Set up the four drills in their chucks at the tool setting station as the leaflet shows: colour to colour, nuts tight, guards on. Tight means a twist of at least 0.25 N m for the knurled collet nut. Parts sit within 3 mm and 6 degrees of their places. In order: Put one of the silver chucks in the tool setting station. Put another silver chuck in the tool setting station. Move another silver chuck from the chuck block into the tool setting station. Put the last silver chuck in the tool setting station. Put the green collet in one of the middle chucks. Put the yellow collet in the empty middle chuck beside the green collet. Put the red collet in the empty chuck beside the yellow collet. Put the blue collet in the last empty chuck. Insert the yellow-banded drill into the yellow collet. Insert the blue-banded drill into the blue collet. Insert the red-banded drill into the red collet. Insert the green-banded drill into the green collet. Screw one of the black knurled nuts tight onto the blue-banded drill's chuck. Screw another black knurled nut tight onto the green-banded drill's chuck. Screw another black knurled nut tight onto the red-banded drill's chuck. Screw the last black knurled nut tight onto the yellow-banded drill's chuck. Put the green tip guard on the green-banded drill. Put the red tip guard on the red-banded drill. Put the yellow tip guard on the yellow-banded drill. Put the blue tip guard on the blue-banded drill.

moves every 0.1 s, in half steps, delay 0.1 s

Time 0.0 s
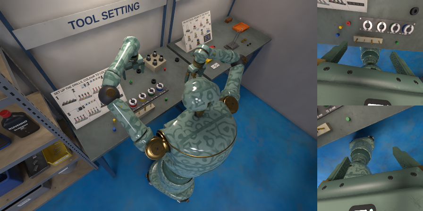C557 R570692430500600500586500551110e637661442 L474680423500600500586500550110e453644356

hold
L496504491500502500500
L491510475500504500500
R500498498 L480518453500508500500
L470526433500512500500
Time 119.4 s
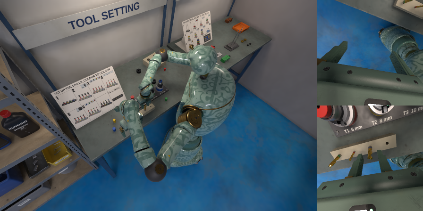C557 R491746409499600500580501560036e518682475 L475709346500600500572500569110e506674283

hold
hold
hold
hold
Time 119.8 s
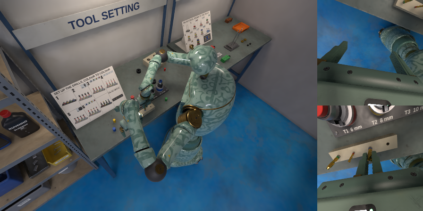C557 R491748409499600500580500560011e518683475 L476709346500600500572500569110e506674284

hold
R500488500
R500474500
R502462500
R502450502
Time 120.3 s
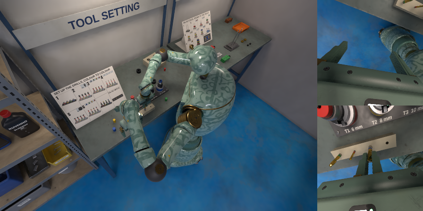C557 R491744409499600500580501560011e518681475 L475709346500600500572500569110e506674284

R506428507
R510412516
R522406536
R533408561
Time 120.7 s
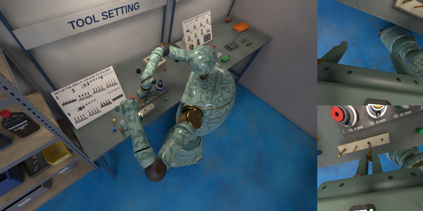C557 R493728412499600500580501560011e520671477 L475709346500600500572500569110e506674284

R543424581e539460582
R550442594
R554460603
R555472607
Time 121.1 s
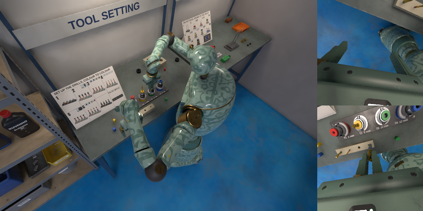C557 R502712430498600500580502560011e528662494 L475709346500600500572500569110e506674283

R557482609
R557490609
R554498603
R548506592
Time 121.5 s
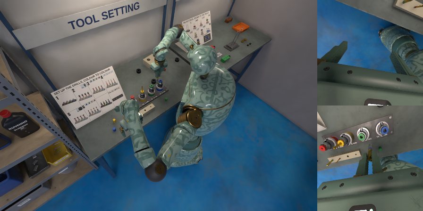C557 R514709454498600500580502560011e545660515 L476709346500600500572500569110e506674283

R534516564
R519522535
R509516514
R503504504500500498500
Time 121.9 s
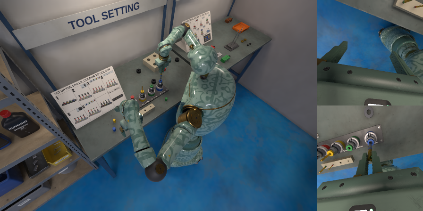C557 R521713466499600500580501560011e559662526 L476709346500600500572500569110e506674283

hold
hold
hold
R500504500
R500510500
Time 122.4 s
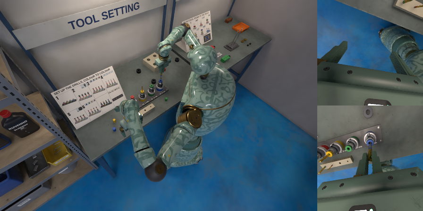C557 R521713466500600500580500560011e559663526 L476709346500600500572500569110e506674284

R500512500
R500510500
R502508500
R502508500
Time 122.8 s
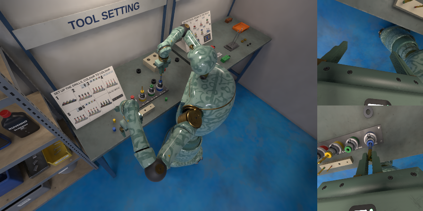C557 R520715466500600500580500560011e559664527 L476709346500600500572500569110e506674284

R500506500
R500504500
R502502500
R502502500
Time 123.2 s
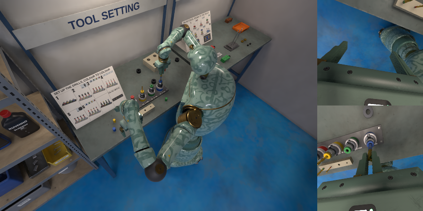C557 R520717466500600500580500560011e559665527 L476709346500600500572500569110e506674284

R500502500
R500504500
R500506500
R502508500
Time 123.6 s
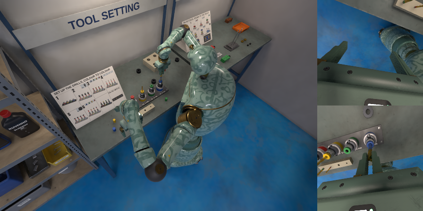C557 R520718466500600500580500560011e559665527 L476709346500600500572500569110e506674284

R502510500
R502510500
R500510500
R500510500
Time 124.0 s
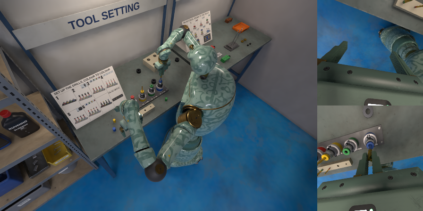C557 R521720466500600500580501560011e559667527 L476709346500600500572500569110e506674284

R502510500
R502510500
R500510500
R500510500
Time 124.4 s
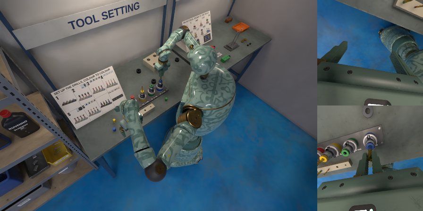C557 R521723466500600500580500560011e558668527 L476709346500600500572500569110e506674284

R502508500
R502506500
R500504500
R500504500
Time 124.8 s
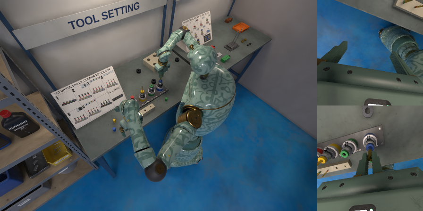C557 R521725466500600500580500560011e558669527 L476709346500600500572500569110e506674284

R500504500
R502502500
R502502500
R500504500
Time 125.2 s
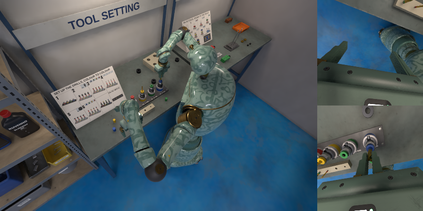C557 R521726466500600500580500560011e558670527 L476709346500600500572500569110e506674284

R500504500
hold
R500498500
hold
hold
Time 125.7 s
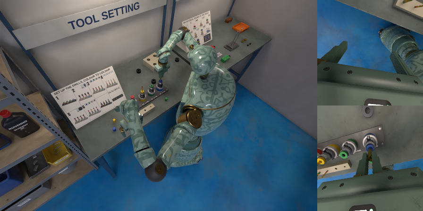C557 R520726466500600500580500560011e558670527 L476709346500600500572500569110e506674284

R502500500
hold
hold
R500500500500500500515
hold
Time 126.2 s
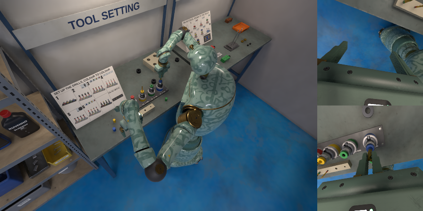C557 R521726466499600500580501560011e558670527 L476709346500600500572500569110e506674283

hold
hold
hold
hold
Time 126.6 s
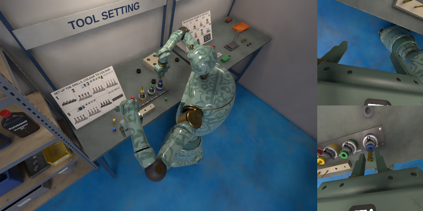C557 R520726466499600500580501560026e558670527 L476709346500600500572500569110e506674284

R502490500 L504500518500500500460
R502478500 L506500538500500500460
R500466502 L507500564500502500460
R503456505500504500500 L510504586500504500460
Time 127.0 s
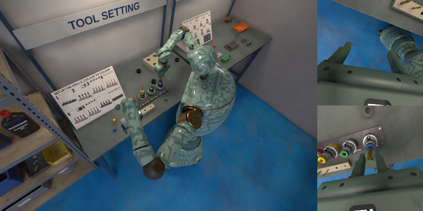C557 R521724466499600500580501560026e558669527 L476709350500600500572500569077e504672286

R512450526500520500500 L511510602500504500462
R523450552500536498500 L513514612
R535460581500552498500 L514522616502504502500
R543474599502564500500 L513534614
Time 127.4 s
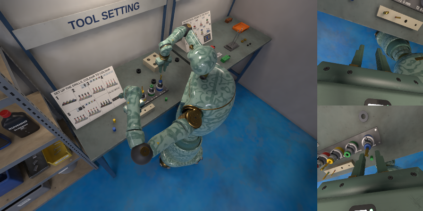C557 R523713472500600500588500548026e565664530 L478711372500600499574500567031e490667301

R547484607502570500500 L513552603502504502500
R544490605500570500500 L511566592502504500500
R543494597502564500500 L508576568502504500500
R539496588502554498500 L505580544
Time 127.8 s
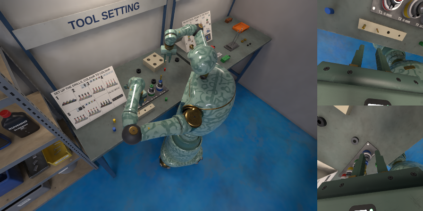C557 R532709494499600499600501499026e589668536 L481722394500600499576500565031e479669322

R528498566502538498500 L502568520502502502500
R519500543502522500500 L501548506
R511500522502510500500 L500524500
hold
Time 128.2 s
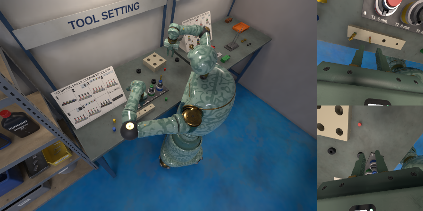C557 R538709509500600499595500469026e602673537 L481737401500600499577500564031e476678329

hold
hold
hold
hold
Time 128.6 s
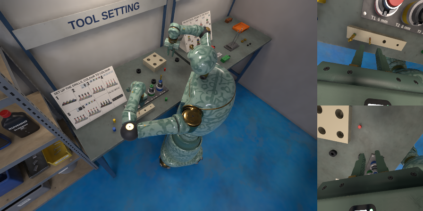C557 R539709510500600500595500468026e603673537 L481738401500600500577500564031e476679328

R500498498
hold
R500500498
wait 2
L500512500
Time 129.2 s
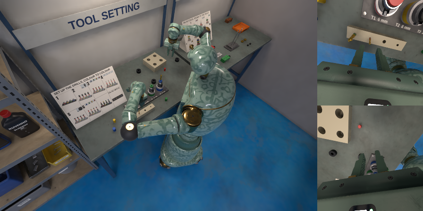C557 R539709510500600500595500468026e602673537 L481738401500600500577500564031e476679328

L498528502
L496542503
L498546500
L500542498
